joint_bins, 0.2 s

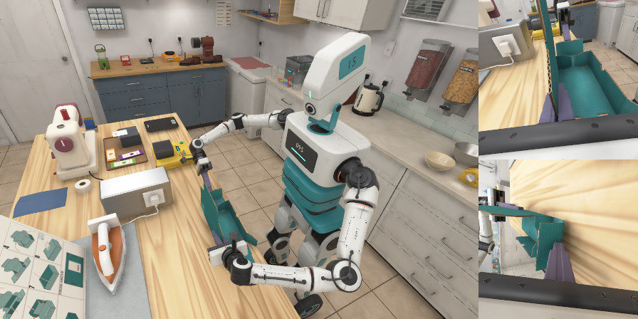R joints 53 57 -62 86 125 -67 10, 476 -166 37, -2 82 -57, 1 -57 -82, 0. L joints 51 40 -54 77 122 -64 -77, 528 71 60, 2 -91 -42, -100 -2 -1, 2. Torso joints 399. Base. Camera 704 656 874, -33 -73 -59, -92 38 4

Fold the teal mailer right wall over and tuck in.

135 129 121 130 134 130 129 80 128 128 128 128 128 128 129 0 127 128 128 128
